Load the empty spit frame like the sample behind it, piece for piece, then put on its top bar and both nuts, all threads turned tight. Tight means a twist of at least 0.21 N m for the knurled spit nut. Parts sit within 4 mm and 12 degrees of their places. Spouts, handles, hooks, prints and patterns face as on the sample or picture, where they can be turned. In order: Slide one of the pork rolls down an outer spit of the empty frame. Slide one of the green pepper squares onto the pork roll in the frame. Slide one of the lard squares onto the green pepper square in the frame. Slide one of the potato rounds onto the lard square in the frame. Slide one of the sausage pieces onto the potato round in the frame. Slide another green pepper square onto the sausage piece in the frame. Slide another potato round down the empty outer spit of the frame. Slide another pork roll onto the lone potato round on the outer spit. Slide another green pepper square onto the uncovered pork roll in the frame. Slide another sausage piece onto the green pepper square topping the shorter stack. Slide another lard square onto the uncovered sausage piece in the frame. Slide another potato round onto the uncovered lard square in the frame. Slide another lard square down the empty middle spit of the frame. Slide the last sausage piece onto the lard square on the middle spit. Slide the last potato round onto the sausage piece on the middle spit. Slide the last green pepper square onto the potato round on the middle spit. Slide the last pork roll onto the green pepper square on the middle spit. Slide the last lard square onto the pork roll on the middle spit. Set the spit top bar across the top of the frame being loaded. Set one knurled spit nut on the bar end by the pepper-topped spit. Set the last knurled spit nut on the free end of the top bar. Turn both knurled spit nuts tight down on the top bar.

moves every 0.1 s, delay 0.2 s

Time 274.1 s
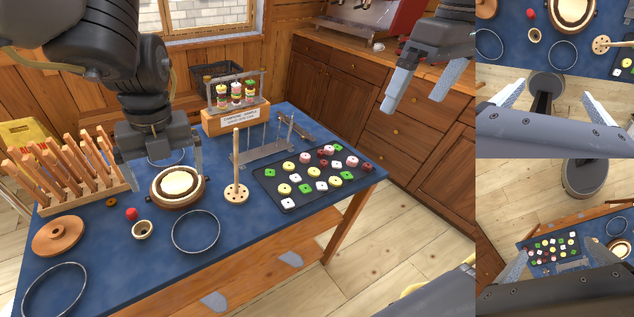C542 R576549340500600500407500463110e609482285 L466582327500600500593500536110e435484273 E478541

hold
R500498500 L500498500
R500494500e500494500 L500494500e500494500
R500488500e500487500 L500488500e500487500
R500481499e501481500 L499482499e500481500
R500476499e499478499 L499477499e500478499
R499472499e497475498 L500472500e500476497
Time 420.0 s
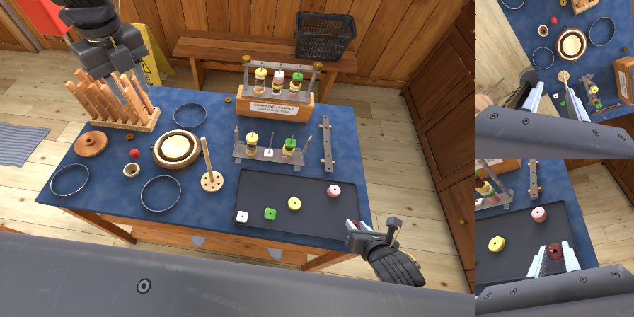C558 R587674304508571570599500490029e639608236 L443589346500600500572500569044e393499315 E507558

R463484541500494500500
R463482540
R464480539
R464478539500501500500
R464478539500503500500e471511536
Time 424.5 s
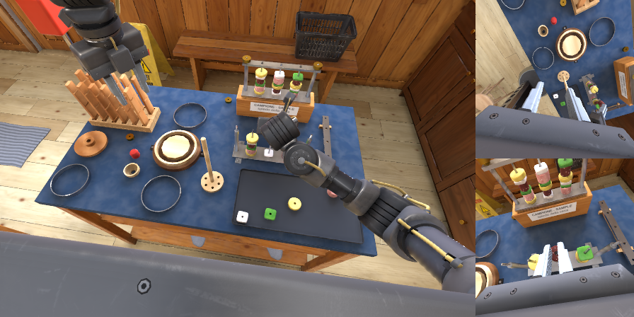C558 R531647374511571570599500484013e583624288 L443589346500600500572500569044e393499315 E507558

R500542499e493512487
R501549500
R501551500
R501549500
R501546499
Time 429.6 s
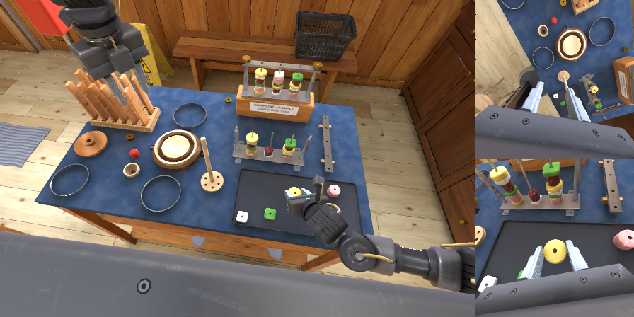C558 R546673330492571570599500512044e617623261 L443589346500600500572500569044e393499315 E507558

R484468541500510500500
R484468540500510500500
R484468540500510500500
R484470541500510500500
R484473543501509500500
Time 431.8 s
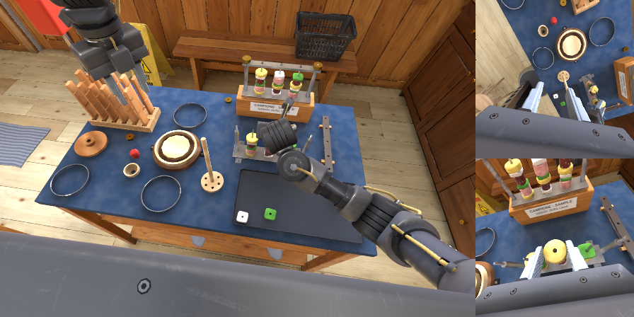C558 R531653374511571570599500484044e580627285 L443589346500600500572500569044e393499315 E507558

R500513499499500500507
R500509500
hold
R500497500
R500485499
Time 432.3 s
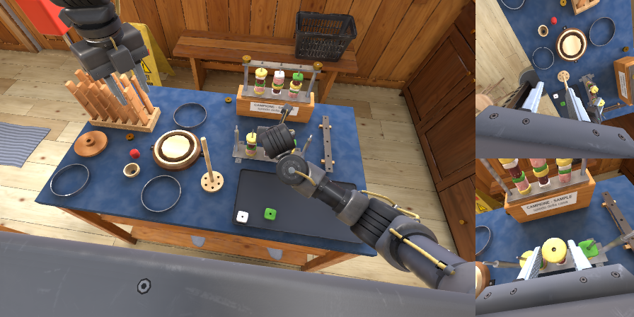C558 R531656374511571570599500484051e579628283 L443589346500600500572500569044e393499314 E507558

R500474500
R500479501
hold
hold
R500500500500500500462
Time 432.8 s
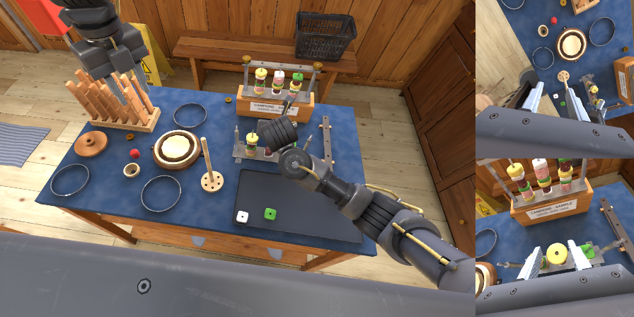C558 R531649374511571570599500484051e581625287 L443589346500600500572500569044e393499315 E507558

hold
hold
hold
hold
hold
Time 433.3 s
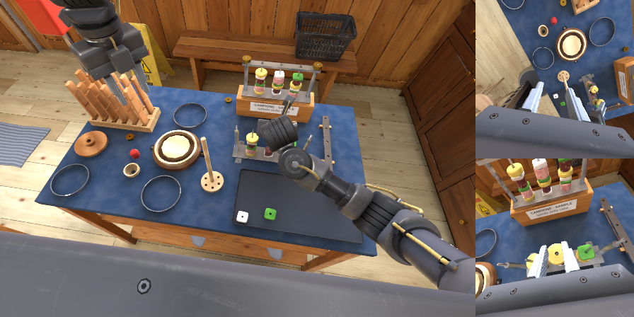C558 R531649374511571570599500484013e581626287 L443589346500600500572500569044e393499315 E507558

R500501499
R500505499
R501512500
R501523500
R500532500e493511488
R500542499e490514484
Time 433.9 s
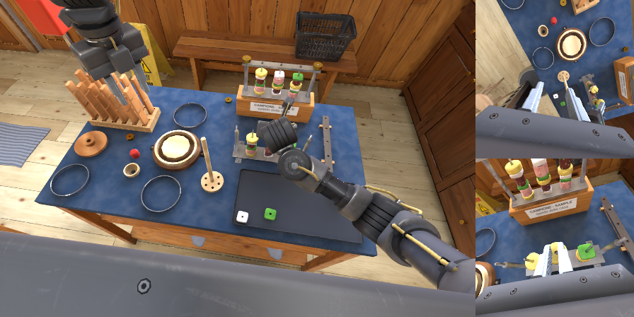C558 R531653375511570570599501484013e580627285 L443589346500600500572500569044e393499315 E507558

R500546499e488513483
R501545499e489511485
R501541498e490510487
R501532498e492507491
R500522498e494504494
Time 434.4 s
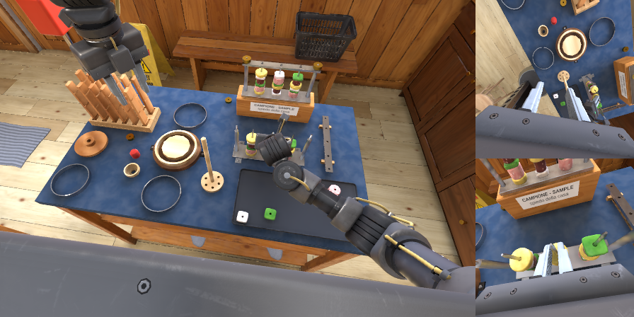C558 R531669375511570571599501484013e576632279 L443589346500600500572500569044e393499315 E507558

R501513499e496503496
R501509499
hold
hold
hold
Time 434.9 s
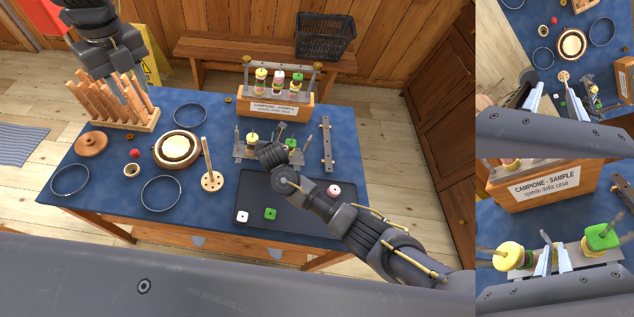C558 R531675375511570571599501484013e574633278 L443589346500600500572500569044e393499315 E507558

R502502500
R501496498
R500492491
R497488481500500500500
R495486466
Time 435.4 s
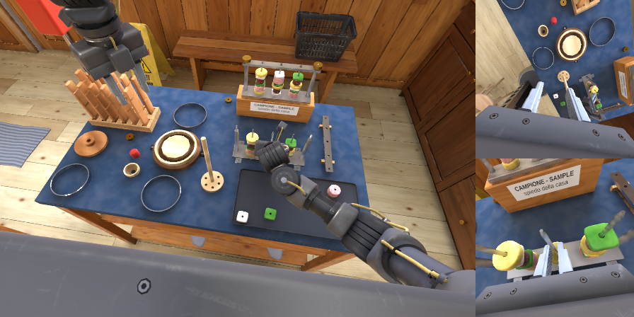C558 R531674373511571570599500484013e576633278 L443589346500600500572500569044e393499314 E507558

R495487456500501500533
R497494454500502500500e521482519
R499503457500503500500e511479527
R499507460499503500500e502472537
R499508462499503500500e495461547
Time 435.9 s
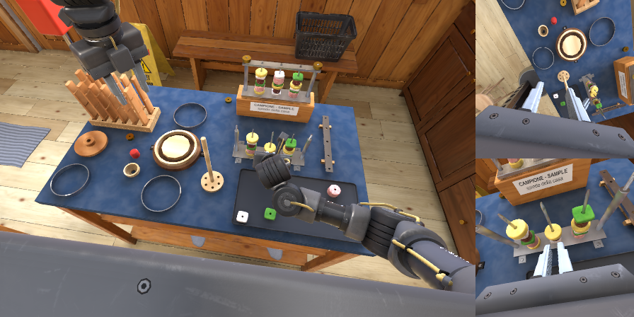C558 R529669355512570570598501482021e586626285 L443589346500600500572500569044e393499315 E507558

R500507464499503499500e488455549
R502508462499503499500e481457543
R502509455499504499500e475463534
R503510450500505499500e473474523
R502509452500504500500e482489510
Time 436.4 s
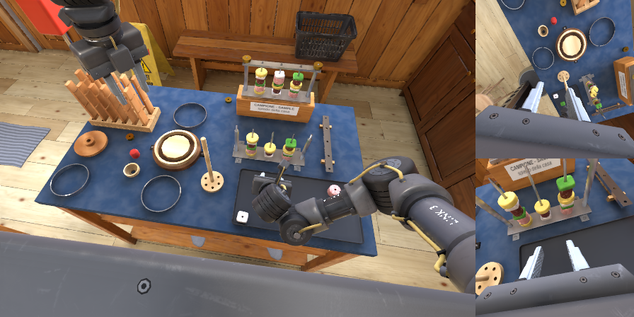C558 R529673334515571569598500478046e579605307 L443589346500600500572500569044e393499315 E507558

R501507460500503500500e493501500
R501504471499503500500e499505497
R500502483e501505496
R500501493e504505496
R499501498e505504497
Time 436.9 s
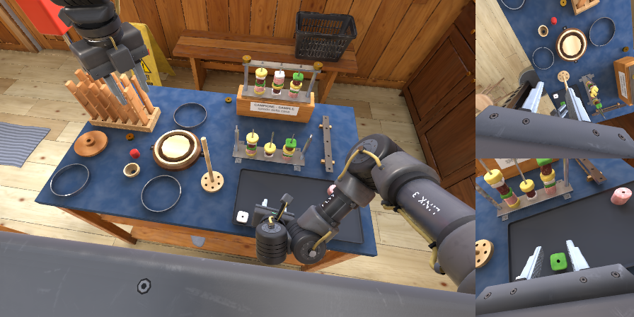C558 R529677314520570568596500472046e573603309 L443589346500600500572500569044e393499315 E507558

hold
R500501500
hold
hold
R498512500e505511492
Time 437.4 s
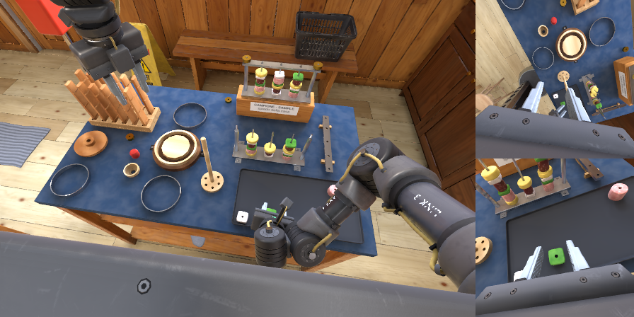C558 R529677313520571568596500472046e575605308 L443589346500600500572500569044e393499315 E507558

R496523500e510520483
R497526500e510521482
R499522500e507515486
R500513500500499500500e504508493
R500505500e502502498
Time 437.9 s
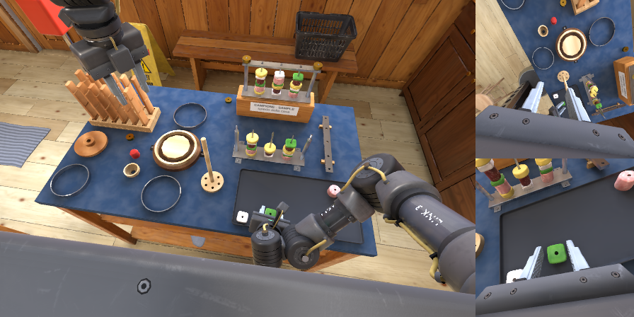C558 R528687313520571568596500472046e578613301 L443589346500600500572500569044e393499315 E507558

Re501500500
R500500500500500500485
hold
hold
hold
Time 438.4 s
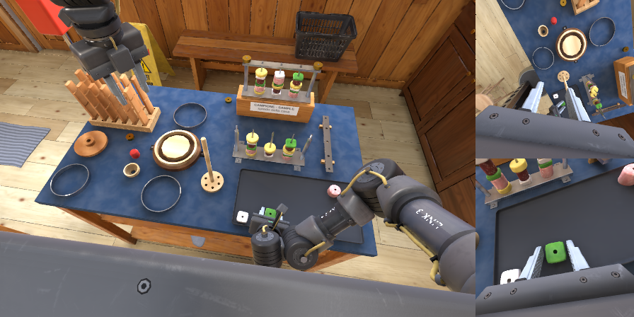C558 R528688313520571568596500472037e578613300 L443589346500600500572500569044e393499315 E507558

R500498499
R500489500500500500492
R500478503e510491506
R501468515500499500504e523490503
R501464528500498500500e533492498
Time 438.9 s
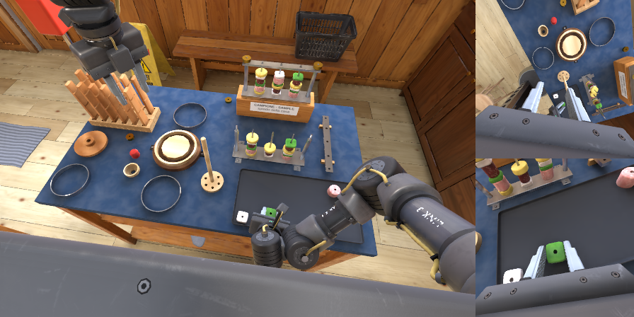C558 R528684314520571568596500473035e580611302 L443589346500600500572500569044e393499315 E507558

R502464540500497500500
R502467546500497500500
R501469548501497501500
R501469548501496501500
R501469548501496500500
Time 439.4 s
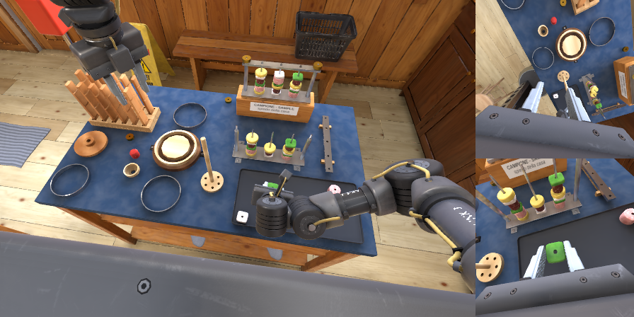C558 R529666334517571568597500477036e594610298 L443589346500600500572500569044e393499315 E507558

R501469548501497500500
R501470548501497500500
R500473550501497500500
R501482548501497500500
R501490545
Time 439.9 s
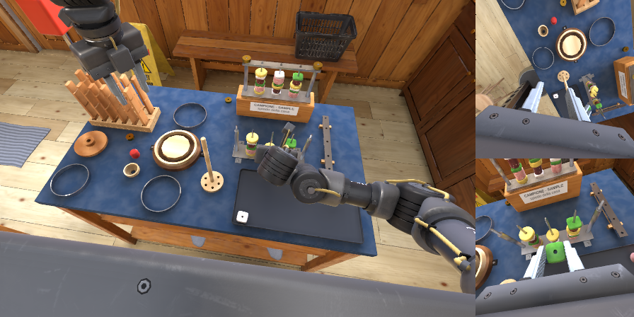C558 R530650359513571569598500482036e593620289 L443589346500600500572500569044e393499315 E507558

R501496533
R500498521
R499500509
R499501503
hold
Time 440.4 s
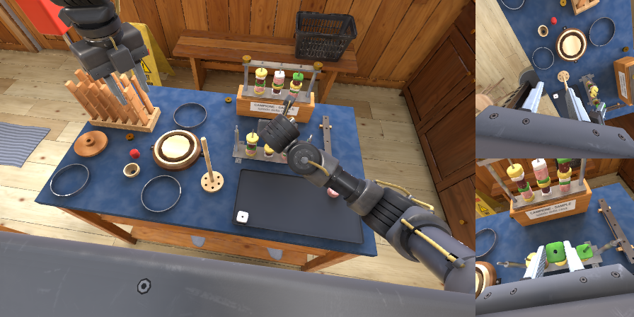C558 R532648374512571570599500484036e585623288 L443589346500600500572500569044e393499315 E507558

hold
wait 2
R499504499
R499508499
R500511499
R500511500
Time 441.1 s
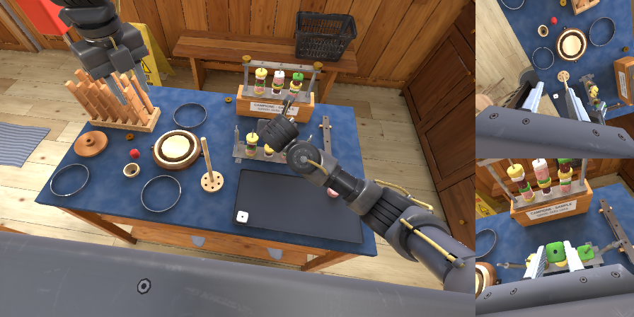C558 R531649374512571570599500484036e585623288 L443589346500600500572500569044e393499315 E507558

R500513500e497504495
R500516500
R500526499
R500534499
R500541499
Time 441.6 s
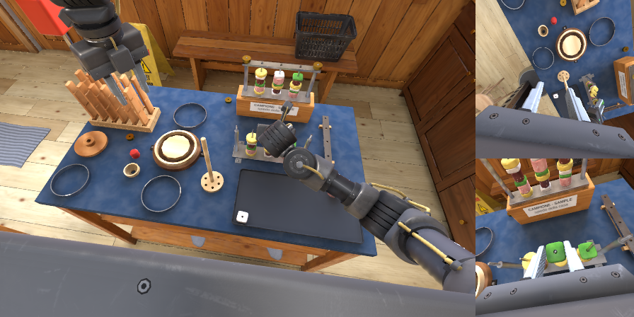C558 R531656374512570570599500484036e584625287 L443589346500600500572500569044e393499315 E507558

R500543499
R500536499
R500525499
R500514499
hold
